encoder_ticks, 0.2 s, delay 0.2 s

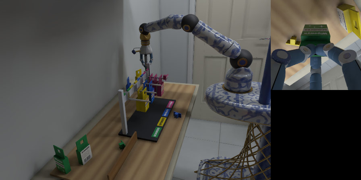R joints -6 49 -32 61 25 75 51, 641 -97 180, 1 0 -100, 29 -96 0, 1, tips 0 -7 146, 6 3 146, -9 5 146. Torso joints 583. Base. Camera 143 1259 673, 37 -83 -42, -93 -37 -7
1975,2608,1683,2745,2329,2904,2624,1,0,-7,146,6,3,146,-9,5,146,583,0,0,2048

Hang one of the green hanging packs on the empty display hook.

1969,2609,1656,2721,2345,2937,2619,0,0,0,142,-4,-2,140,2,-1,140,582,0,0,2048
